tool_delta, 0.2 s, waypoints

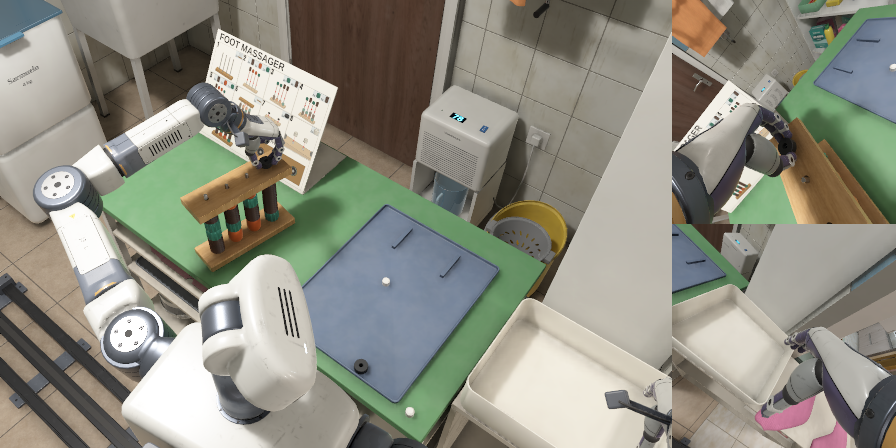R 484 914 371, 0 100 0, 48 0 88, 96, tips 15 -12 123, 21 106 124, 4 106 125, -13 107 122, -28 104 102. L -158 966 1013, -1 100 0, -84 0 -55, 21, tips 16 -28 124, 24 -63 125, 6 -65 125, -10 -43 56, -22 -42 51. Base. Camera 1186, 0 76 65, 100 0 0

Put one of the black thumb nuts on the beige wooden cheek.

R499501501 L501499501500500553485t501488497i500504499m500505498r500501500l500500500 B500500500
